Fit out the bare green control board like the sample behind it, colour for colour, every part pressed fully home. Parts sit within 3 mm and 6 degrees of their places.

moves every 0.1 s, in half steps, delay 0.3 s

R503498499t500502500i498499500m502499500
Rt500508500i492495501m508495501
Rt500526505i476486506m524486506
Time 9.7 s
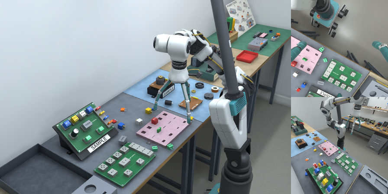C531 R528701557500600500440500420175t500404700i583548700m417548700e553657637

Rt500533506i471483506m529483506
Rt500533504i471483504m529483504
Rt500533501i478487501m522487501
Rt500533498i484491498m516491498
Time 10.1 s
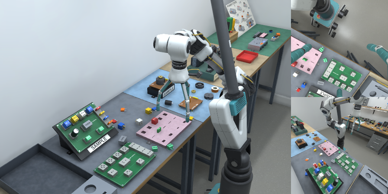C531 R528701557500600500440500420139t500424703i566538704m434538704e553657637

Rt500532495i488493497m512493497
Rt500532492i491495496m509495496
Rt500531490i491495496m509495496
Rt500529488i493496497m507496497
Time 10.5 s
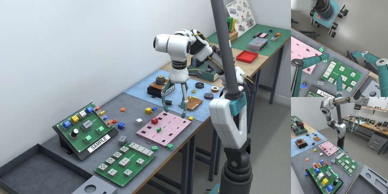C531 R528701557500600500440500420063t500470704i536521705m464521705e553657637

Rt500528485i496498498m504498498
Rt500526483
Rt500524482
hold
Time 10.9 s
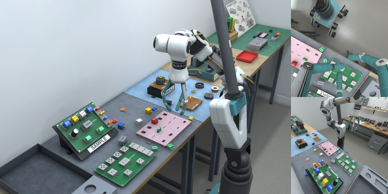C531 R528701557500600500440500420037t500517687i525514700m475514700e553657637

hold
hold
R504498497
hold
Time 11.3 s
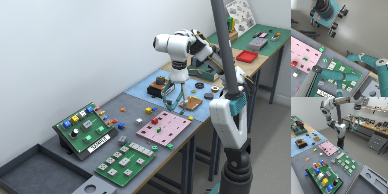C531 R528701557500600500440500420053t500541669i525514699m475514699e553657637

hold
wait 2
B499501504
B497502515
B494504529
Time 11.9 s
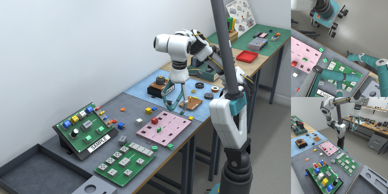C531 R528701556500600500440500420053t500541669i525514699m475514699e553657637

B492506543
B489508555
B487509565
B485510572
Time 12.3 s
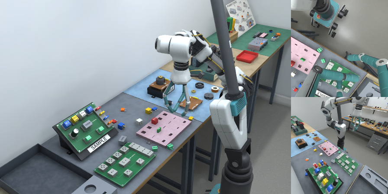C531 R531701552500600500444500417053t500541669i525514699m475514699e552657633

B485510575
B485509575
B486509571
B487508564
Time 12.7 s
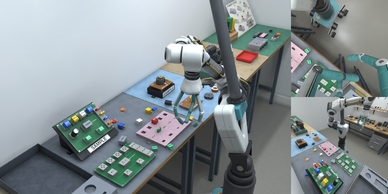C531 R540701531500600500460500408053t500541669i525514699m475514699e546657615

B489507555
B491506544
B494504530
B497502515
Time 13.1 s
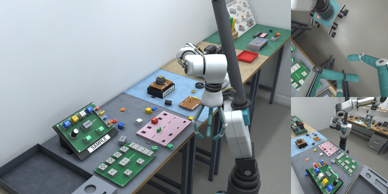C531 R556701510500600500480500402053t500541669i525514699m475514699e545657594

hold
hold
hold
hold
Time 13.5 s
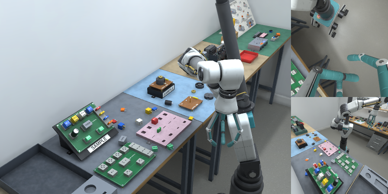C531 R565701501500600500489500401053t500541669i525514699m475514699e545657584

hold
hold
hold
R504490500e502492501
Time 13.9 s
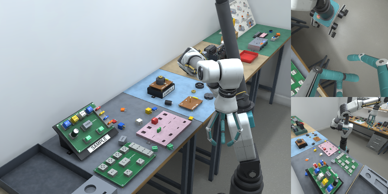C531 R565701502500600500489500401053t500541669i525514699m475514699e545657584

R507478499e506482501
R509462500499500502500e511468501
R509450500e512462499
R506438501501500503500e515458496
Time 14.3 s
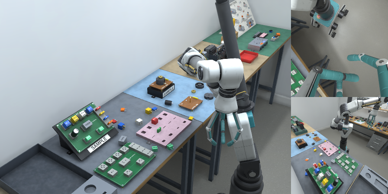C531 R565700502500600500489500401053t500541669i525514699m475514699e545657584

R504438500e513458495
R503442499e513458497
R503446499e509460500
R500448500e508460502
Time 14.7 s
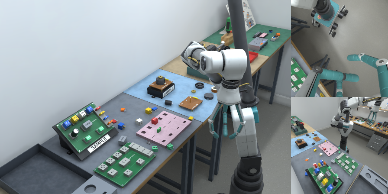C531 R566691502499600500489500401053t500541669i525514699m475514699e548650584

R500450500e506460501
R500448500e508458502
R502450501e506458501
R502446501e508456502
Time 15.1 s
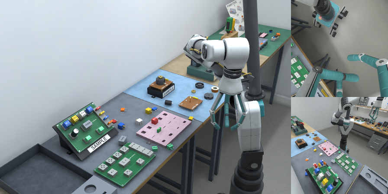C531 R566681502499600500489500401053t500541669i525514699m475514699e551643583

R500446500500500500500e506456501
R500444500e506456501
R500446500e506456501
R500448500e506456501
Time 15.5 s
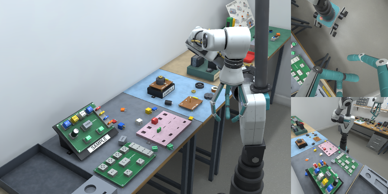C531 R566672502499600500489500401053t500541669i525514699m475514699e553635583

R500448500e504456502
R499450502498500499500e501458503
R499458502e496464504
R499472502e493472505
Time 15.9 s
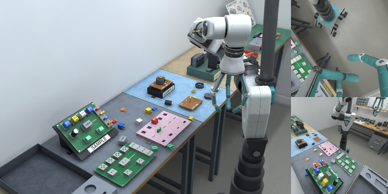C531 R565663502499600500489500401053t500541669i525514699m475514699e554627583

hold
R502494501
R502498501
hold
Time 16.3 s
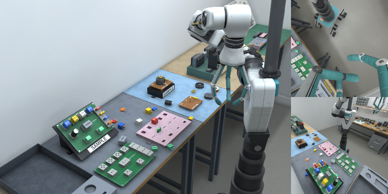C531 R565656502500600499489499401053t500541669i525514699m475514699e554620583

hold
hold
R500496500500502500500
R489496504498508499500
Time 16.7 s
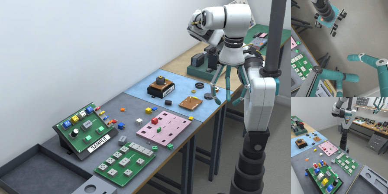C531 R565656502500600499489499401053t500541669i525514699m475514699e554619583

R468494511496520498500
R439492519492536498500
R406492532489552499500
R377494546486568497500
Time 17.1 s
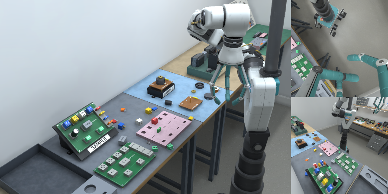C531 R563656502500600499486499401053t500541669i525514699m475514699e553619584

R350500564485582495500
R328508582484596492500
R310522604483608489500
R300540628485618486500
